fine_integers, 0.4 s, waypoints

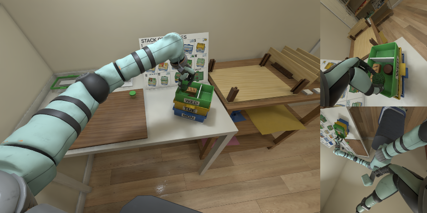R 139 -453 630, 38 83 41, -28 53 -80, 81, tips 13 -10 103, 18 89 104, 3 90 105. L 608 56 184, -12 12 -98, -69 70 17, 19, tips 14 -18 104, 13 -60 105, 5 -38 53. Base. Head 16 42. Camera 136 21 569, 63 21 -75, 28 -96 -4
13914,-45295,62958,-10249,5089,602,8060,1263,-1035,10330,1781,8899,10428,342,8963,10528,60752,5627,18365,11640,-28325,-2473,1853,1382,-1755,10433,1344,-5967,10519,518,-3768,5298,0,0,0,2809,7272

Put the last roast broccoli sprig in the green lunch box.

13935,-45314,62951,-10279,5086,569,8060,1258,-1031,10331,1785,8896,10429,337,8961,10529,60739,5649,15024,11657,-28322,-2467,397,1487,-3048,10132,1464,-4764,10240,520,-3776,5300,-6,-8,7,2701,7161
